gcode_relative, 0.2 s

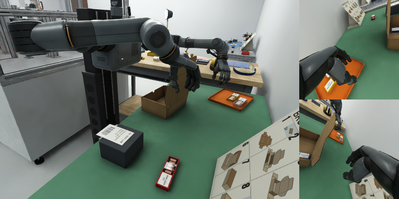R 523 -238 1054, 9 10 -99, 59 80 14, 28, tips 17 24 124, 26 69 125, 6 69 125, -15 69 121. L 588 284 932, -17 -14 -98, -64 77 1, 50, tips 17 -13 124, 27 -80 125, 6 -80 125, -16 -80 121. Base. Camera 674 -783 1275, -42 79 -44, 88 48 3

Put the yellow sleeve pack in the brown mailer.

T1 G91 G1 X0.0 Y0.0 Z0.0 A0.0 B0.0 C0.0 S28.6
T2 G91 G1 X51.0 Y12.4 Z-7.0 A2.1 B-2.3 C9.9 S50.5
